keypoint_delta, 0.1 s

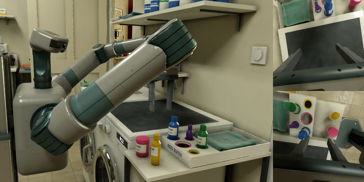R 106 260 984, 1 100 0, -92 1 -39, 68. L 146 235 1250, 25 94 -22, -91 15 -39, 128. Base. Camera 452, 1 19 98, 100 -3 0

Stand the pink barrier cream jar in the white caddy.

R449506467505501503494501498 L500500500 B500500500
